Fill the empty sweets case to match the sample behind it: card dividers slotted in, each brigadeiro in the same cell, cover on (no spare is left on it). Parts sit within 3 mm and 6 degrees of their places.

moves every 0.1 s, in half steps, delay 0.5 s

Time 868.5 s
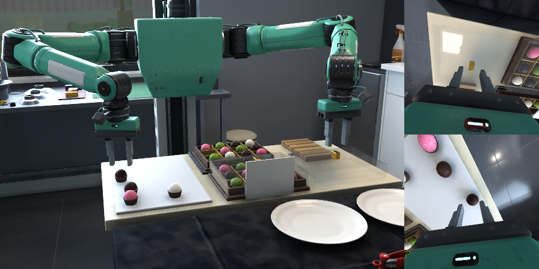C516 R441593515501600500400501510039e362515562 L592586529500600500403500475040e618510616

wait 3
R501498501
hold
R500498503
hold
hold
R499514501
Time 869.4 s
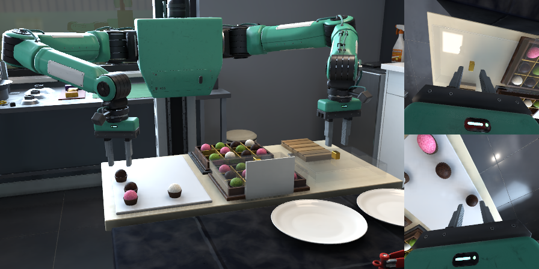C516 R440593514500600500400500510039e362515562 L592586529500600500403500475040e618510616

R499528501
R500530503
R500524503
hold
R499502501
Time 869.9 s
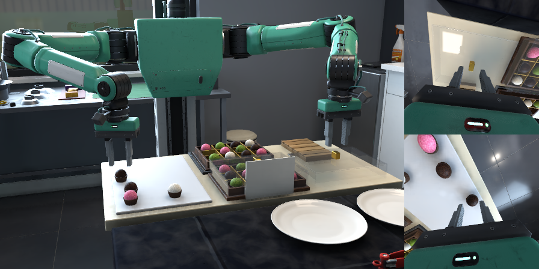C516 R440593514500600500400500510039e362515562 L592586529500600500403500475040e618510616

R499498501499500499497
hold
hold
R499498501500500500497
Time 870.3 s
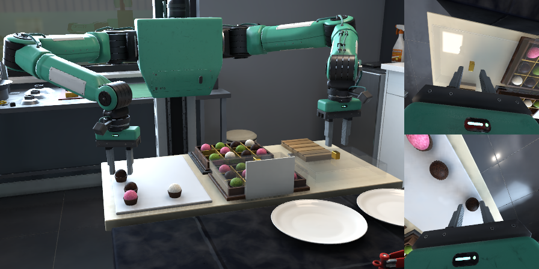C516 R441600515500600500400500510039e363518561 L592586529500600500403500475040e618510616

hold
R499498501500500500497
hold
hold
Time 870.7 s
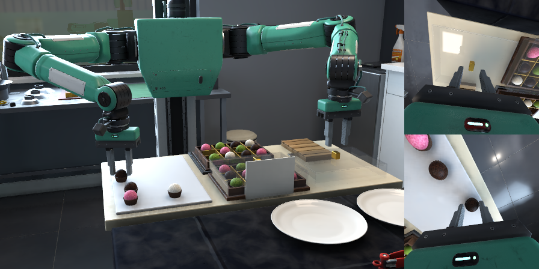C516 R440600514501600500401501510036e362518561 L592586529500600500403500475040e618510616

R503496503
R512486508
R526474519
R550472534
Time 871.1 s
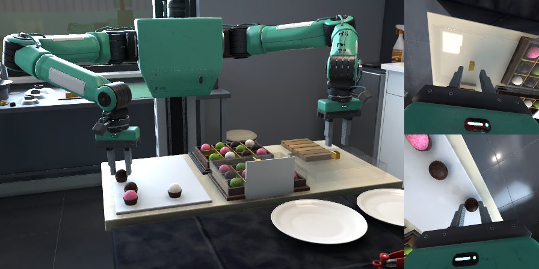C516 R440600514501600500400501510032e362518561 L592586529500600500403500475040e618510616

R572474546e545486476
R583478552e553486473
R588480556e559488473
R588482556
R588482556
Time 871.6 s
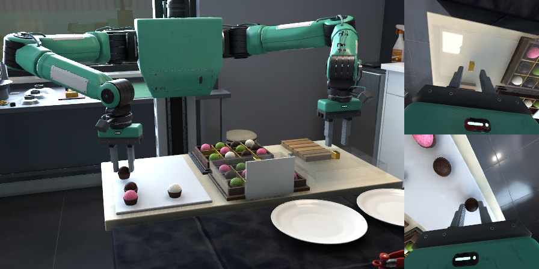C516 R442598516501600500401501510032e363517561 L592586529500600500403500475040e618510616

R586482557500500500500
R585484556
R588484556
R583484554e582492484
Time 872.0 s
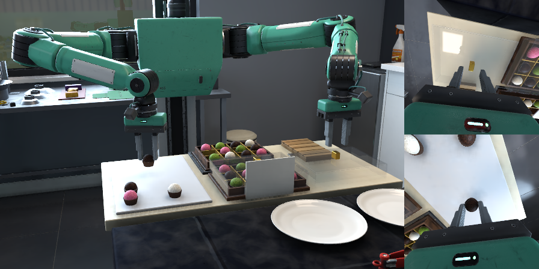C516 R461593527501600500400501510032e374514556 L592587529500600500403500475040e618510616

R572492549e575494488
R559500540
R543512530
R532518522
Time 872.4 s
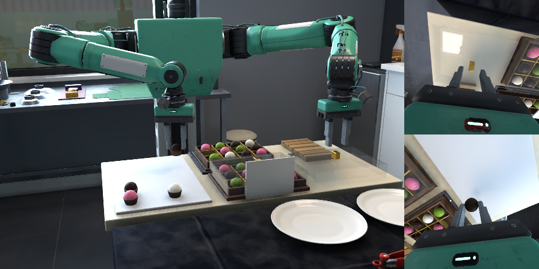C516 R480589540500600500401500510032e389512551 L592586529500600500403500475040e618510616

R522528515
R514534511
R507534507
R502528504
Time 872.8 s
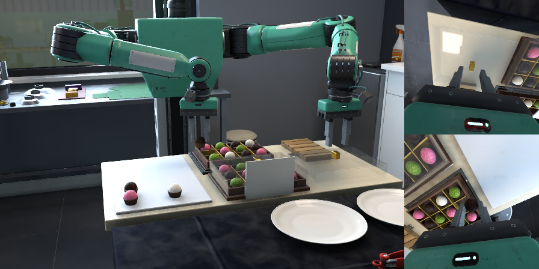C516 R497588551500600500401500510032e405511548 L592586529500600500403500475040e618510616

R497516503
R499504501
hold
hold
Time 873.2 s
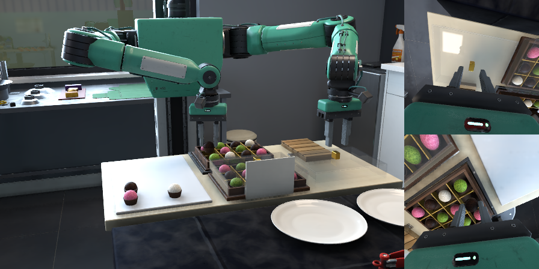C516 R502594554500600500400500510032e412515548 L592586529500600500403500475040e618510616

hold
hold
R497498500
hold
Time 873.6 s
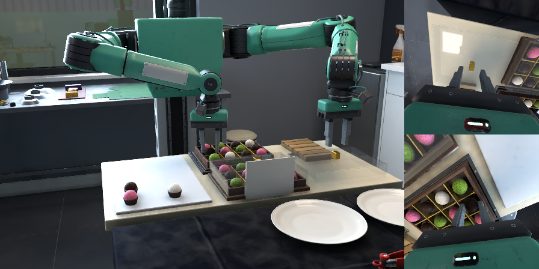C516 R503598555500600500401500510032e412518548 L592586529500600500403500475040e618510616

R496498502
hold
hold
hold
R499498501500500500507
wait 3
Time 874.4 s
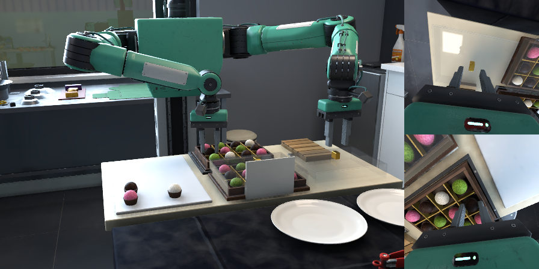C516 R503598555501600500400501510032e412518548 L592586529500600500403500475040e618510616

R500488500
R506470500
R520460500500504500500
R540462499500510500500
R548470499500520500500
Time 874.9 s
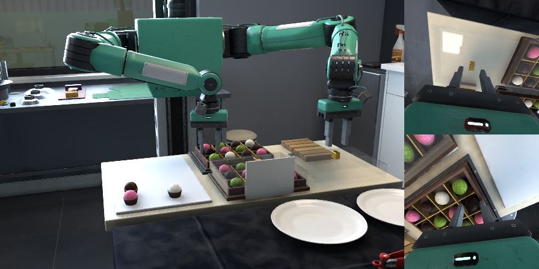C516 R503598555500600500400500510039e412518548 L592586529500600500403500475040e618510616

R547480497500528500500
R545490496500534500500
R552494497500536500500
R561494497500536500500e565496510
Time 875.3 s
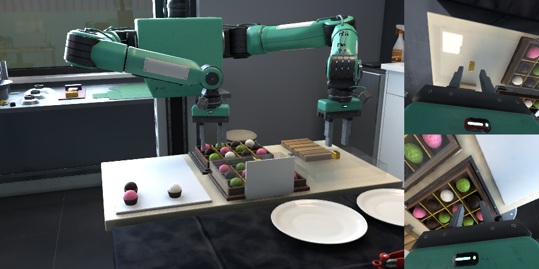C516 R505593554500600500401500511039e414515548 L592586529500600500403500475040e618510616

R565494496499534499500e564500511
R559496496499534499500e560504513
R549498497500536500500e554508513
R544496497499532499500
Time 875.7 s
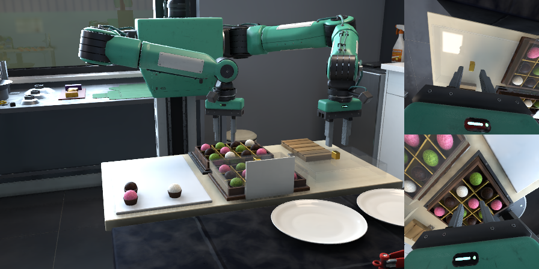C516 R516589554500600500405500531039e424514548 L592587529500600500403500475040e618510616

R544498497499526499500
R540500499500518500500
R534504499500508500500
R523504499
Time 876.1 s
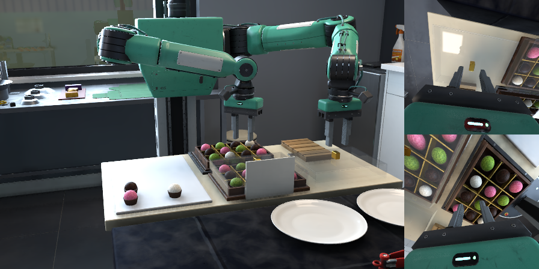C516 R530588553500600500417500555039e438513551 L592586529500600500403500475040e618510616

R508502500499500499500
hold
hold
hold
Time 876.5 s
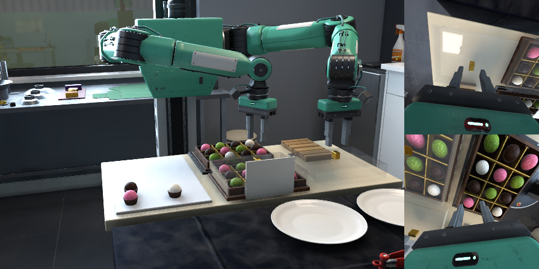C516 R540588552499600500430500571039e448515554 L592586529500600500403500475040e617510616

hold
R497510503
R496522502
R496530502
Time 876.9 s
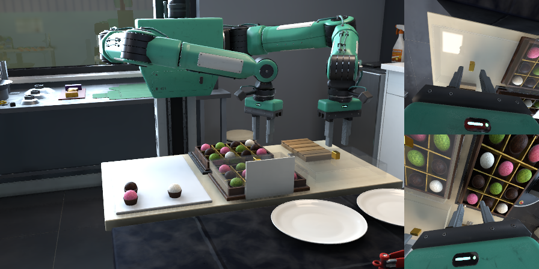C516 R543589552500600500430500572039e451516555 L592586529500600500403500475040e617510616

R497532500
R496528502
R496520502
R496510502
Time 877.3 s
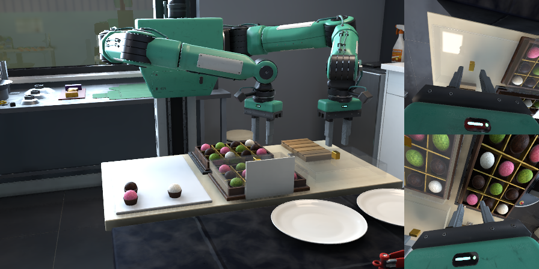C516 R543591552500600500430500572039e451516555 L592586529500600500403500475040e617510616

R499502501
R499498501
R499498501500500500497
hold
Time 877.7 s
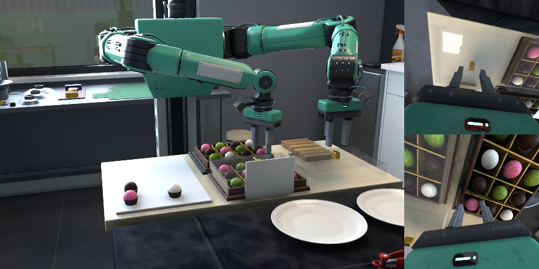C516 R543597552500600500430500572039e451520555 L592586529500600500403500475040e617510616

R497498503500500500497
hold
R499498501499500499497
hold
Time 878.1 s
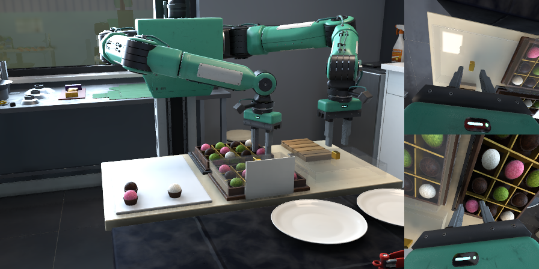C516 R543598552500600500430500572038e451521555 L592586529500600500403500475040e618510616

R497498500
R497498500500500500497
hold
hold
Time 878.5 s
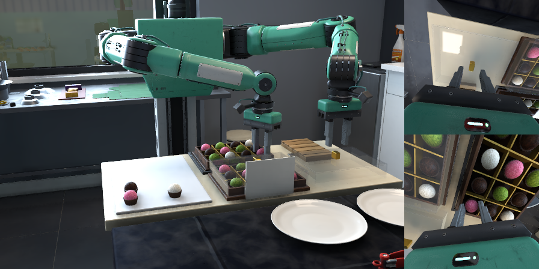C516 R543598552500600500430500572032e452521555 L592586529500600500403500475040e618510616

hold
hold
R497490500
R497486500
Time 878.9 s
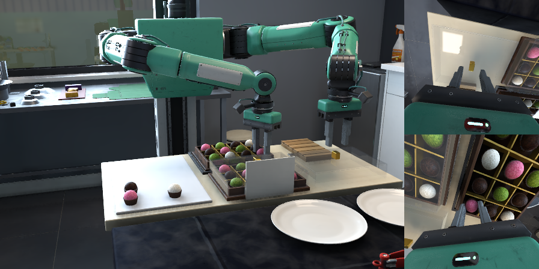C516 R543598552500600499430500572030e451521555 L592586529500600500403500475040e617510616

R496494499
R496504502
hold
R499500501
hold
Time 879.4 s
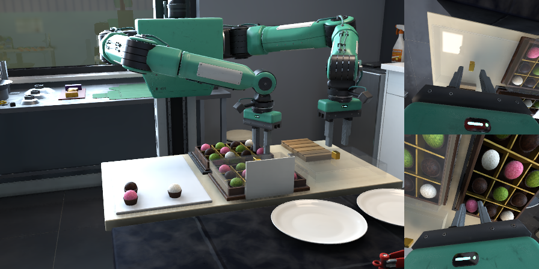C516 R543597552500600499430500572030e451521555 L592586529500600500403500475040e617510616

hold
R497498500500500500509 L499516501
L499532501500498500500
L499538501
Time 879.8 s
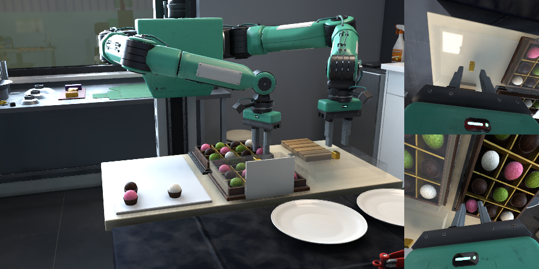C516 R542598552500600499430500572030e451521555 L592586529500600500403500475040e617510616

L497532500500498500500
R497498503 L496518502
R497494503 L497506503500500500460
R492478500
R480462500
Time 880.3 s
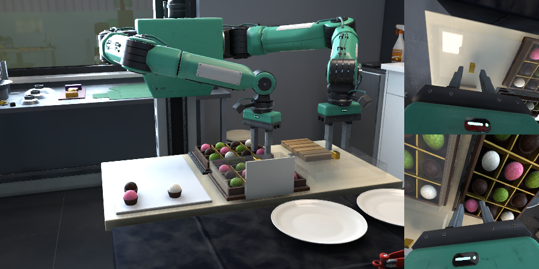C516 R542598551500600499430500572039e451521555 L592590529500600500403500475040e617512616

R453452500 L499498501
R426452499
R406460494
R399468493 L499494501
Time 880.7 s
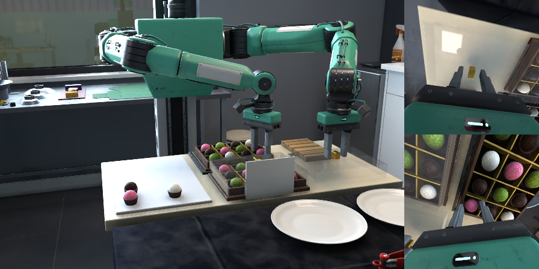C516 R542598552500600499430500572039e451521555 L592595529499600500403499474032e617515615

R398472494 L499478501
R397474496 L496454502e499480501
R397474496 L489426506e499464504
R397474496 L478410512
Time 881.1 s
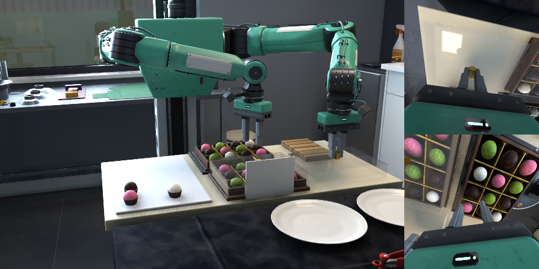C516 R533589551500600499430501572039e441514552 L592595529499600500403499474014e617515615

R395474494500502500500e401480511 L454418522
R395474494 L431438531
R397474496 L415466538
R398476494 L408486542e491484492
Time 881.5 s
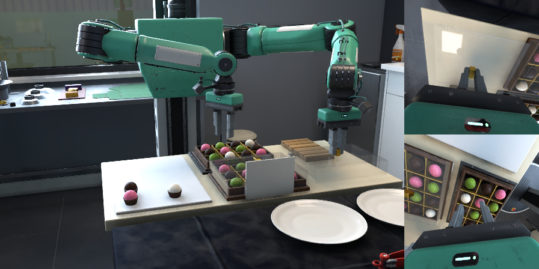C516 R514583549500600499430501572039e418509548 L592593529499600500403499474014e617512616

R398476494 L405500545
R398474494 L403502543500502500500
R402478495 L403502543
R412482497e426498540 L405502545e475490471
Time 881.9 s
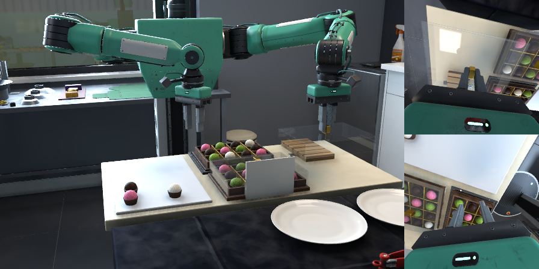C516 R488577547501600499431501572039e395505551 L582575533500600500403500474014e618505618

R435488496e446498531 L405502545
R458496498e468502519 L405502545
R480500500 L406506543
L409510543
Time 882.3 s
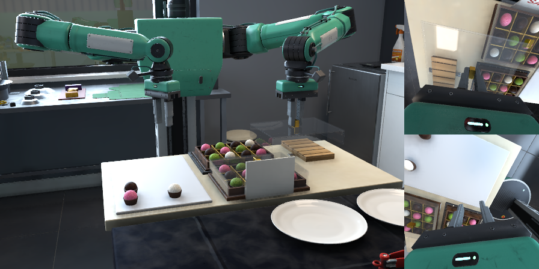C516 R466572544501600499431501572039e373503558 L562574542500600500403500474014e616502616

R501498501 L419522539
L430534533500502500500
L458534521
L483530509
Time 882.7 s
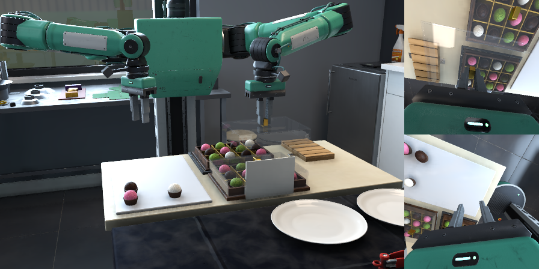C516 R451569543501600499431501572039e360503565 L541575551500600500403500475014e610500610

L496516504
hold
hold
hold
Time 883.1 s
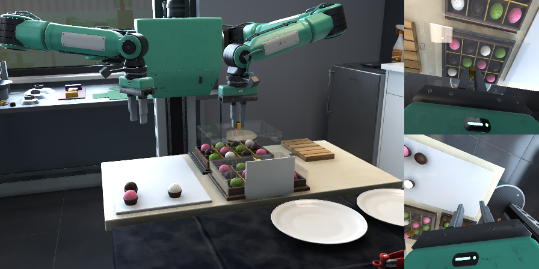C516 R450569543500600499431501572039e359503565 L522581559500600500403500475014e602501600

hold
hold
L501498501
L503498503
